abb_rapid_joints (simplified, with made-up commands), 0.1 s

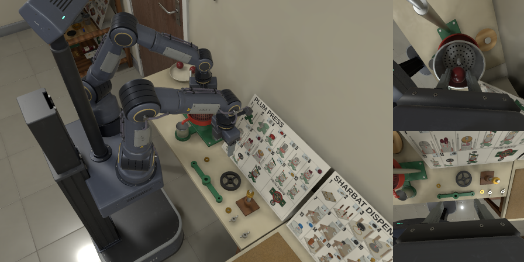R joints -58 7 -69 112 -15 63 -4, 359 -306 242, 0 0 -100, -1 -100 0, 74. L joints -57 47 -34 88 8 60 85, 443 -34 191, 0 0 -100, 86 -51 0, 37. Torso joints 512. Base. Camera -111 -887 1236, 33 54 -78, 85 -53 -1
T_ROB_R: MoveAbsJ [-57.9,6.7,-68.9,112.0,-15.3,62.5,-3.6], v10, fine, tool0;
T_ROB_R: g_MoveTo 74.3;
T_ROB_L: MoveAbsJ [-57.2,47.5,-34.2,88.5,8.2,60.2,84.9], v10, fine, tool0;
T_ROB_L: g_MoveTo 37.2;
Set_torso [511.6];
Set_base [0.0,0.0,0.0];

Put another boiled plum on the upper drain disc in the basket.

T_ROB_L: MoveAbsJ [-56.8,48.4,-33.8,89.7,8.5,58.0,84.6], v100, fine, tool0;
T_ROB_L: g_MoveTo 35.7;
Set_base [0.0,-0.1,0.0];
